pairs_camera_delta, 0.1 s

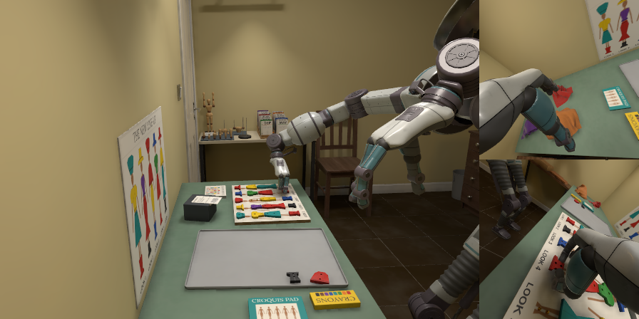R 212 161 1769, 2 97 23, 2 23 -97, 7, tips 25 39 133, 27 77 135, 9 56 78. L 282 58 680, 0 97 25, 93 -9 35, 119, tips 22 14 152, 30 -130 154, 6 -130 154. Base. Camera 645, -2 -96 -26

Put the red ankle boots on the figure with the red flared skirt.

R: position x=+0 y=+6 z=+3 rotation rx=+0.1 ry=+0.0 rz=+0.0 grip=-7 thumb thumb_x=+1 thumb_y=+6 thumb_z=-2 index index_x=+0 index_y=-4 index_z=-2 middle middle_x=+0 middle_y=+0 middle_z=+0 | L: position x=+0 y=+1 z=+0 | base forward=+0 left=+0 turn_left=+0.0
